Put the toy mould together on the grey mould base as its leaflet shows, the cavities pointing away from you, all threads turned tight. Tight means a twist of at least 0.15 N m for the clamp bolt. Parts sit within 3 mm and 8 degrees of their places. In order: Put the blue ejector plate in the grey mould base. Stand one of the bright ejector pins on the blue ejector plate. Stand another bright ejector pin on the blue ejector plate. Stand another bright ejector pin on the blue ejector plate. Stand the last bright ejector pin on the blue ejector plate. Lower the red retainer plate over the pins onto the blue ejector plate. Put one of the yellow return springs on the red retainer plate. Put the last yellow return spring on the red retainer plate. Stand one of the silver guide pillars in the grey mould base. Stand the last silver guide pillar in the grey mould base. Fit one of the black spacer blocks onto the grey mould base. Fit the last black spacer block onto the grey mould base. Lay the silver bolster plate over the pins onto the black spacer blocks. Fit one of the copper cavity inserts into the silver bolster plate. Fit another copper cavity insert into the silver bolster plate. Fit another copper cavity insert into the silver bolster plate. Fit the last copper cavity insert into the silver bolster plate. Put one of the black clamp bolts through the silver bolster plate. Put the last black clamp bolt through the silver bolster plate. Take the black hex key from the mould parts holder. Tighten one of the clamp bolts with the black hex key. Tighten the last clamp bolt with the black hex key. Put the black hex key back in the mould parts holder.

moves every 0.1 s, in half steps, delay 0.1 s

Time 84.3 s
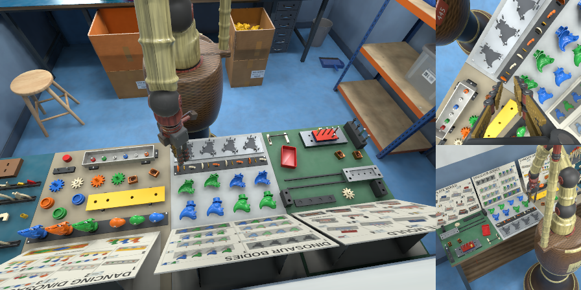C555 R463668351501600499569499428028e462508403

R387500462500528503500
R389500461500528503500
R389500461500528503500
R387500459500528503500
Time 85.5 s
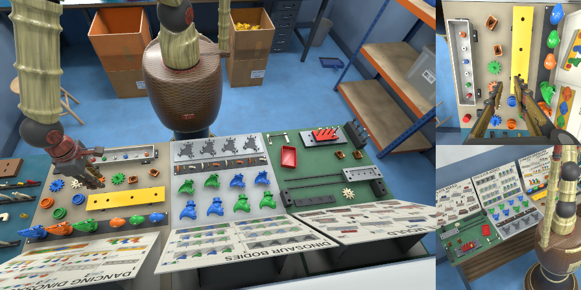C555 R393670327500600501517501401028e426523390

R391502461500528503500
R391502461498528501500
R390502462498526501500
R390504462500526503500
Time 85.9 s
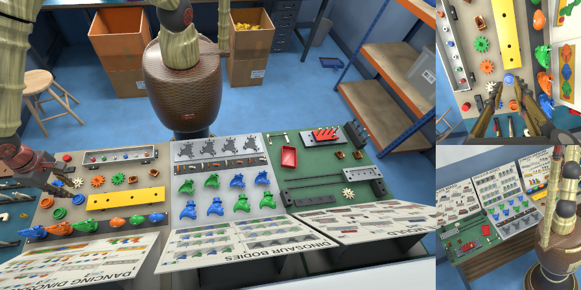C555 R367671318501600501495501400028e414534386

R390506462498528504500
R393506463497528502500
R393508463498528501500
R394510464498526501500
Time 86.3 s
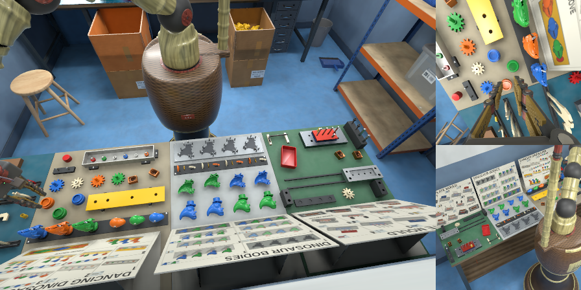C555 R348673311501600501477501403028e402548382

R398520466500526503500
R414528472500522503500
R450536483500514503500
R484538495
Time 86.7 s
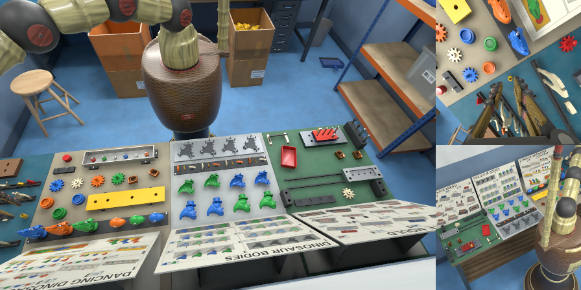C555 R330679305501600501463502407028e392568378

R501522502497500502500
hold
hold
hold
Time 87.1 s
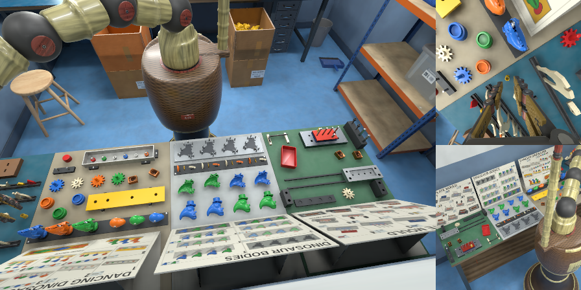C555 R329682305500600500462500407028e392570378

hold
hold
R507496502
R508496504
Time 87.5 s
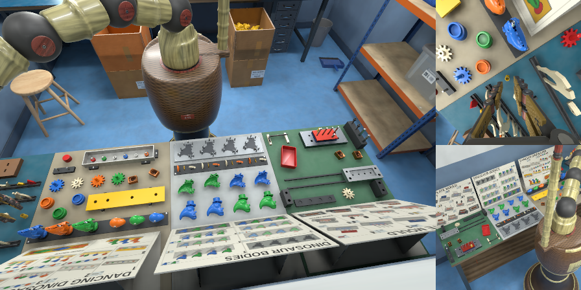C555 R330682305500600500463500407028e392570378

hold
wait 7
R502494503
hold
hold
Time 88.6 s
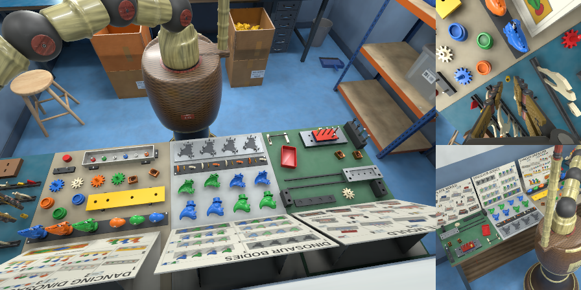C555 R330682305500600500463500407028e393569378

hold
R501514504
R500532507
R500538507
R501528504
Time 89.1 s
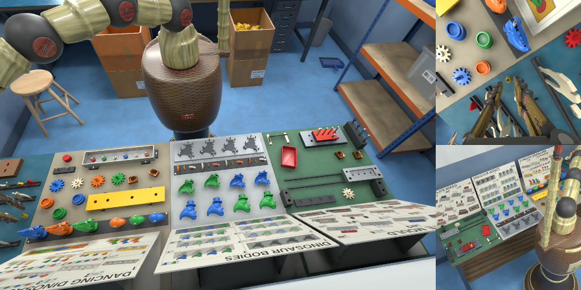C555 R330687305500600500463501407028e392574378

R502512503
Re498510494
hold
R502496503498500501472
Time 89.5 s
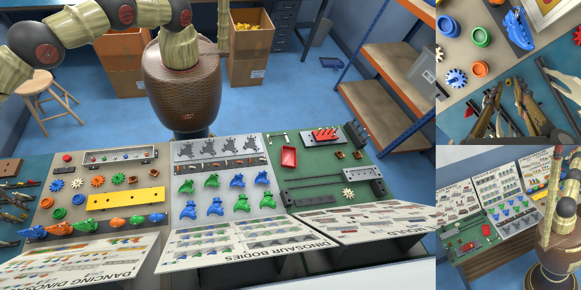C555 R330690305500600500463500407028e391574377

R501496502
hold
hold
hold
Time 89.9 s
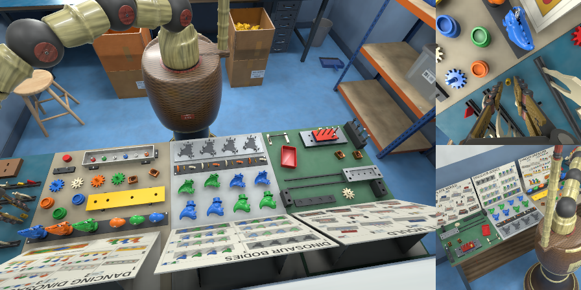C555 R330690305500600500463500407025e392574377

hold
hold
hold
hold
